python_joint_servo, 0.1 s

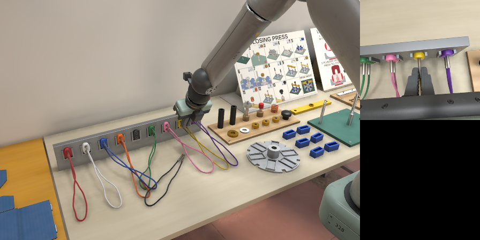R joints 75 38 9 109 105 -16 -89, 228 -567 81, 0 -50 -87, -100 0 0, 4. Torso joints 529. Camera 663 232 606, -40 -77 -49, -89 46 0
arm.servo_j([1.303, 0.668, 0.154, 1.900, 1.837, -0.281, -1.551])
arm.gripper.move(0.004)
torso.move(0.529)

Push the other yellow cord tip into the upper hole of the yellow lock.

arm.servo_j([1.328, 0.683, 0.179, 1.870, 1.867, -0.295, -1.600])
arm.gripper.move(0.000)
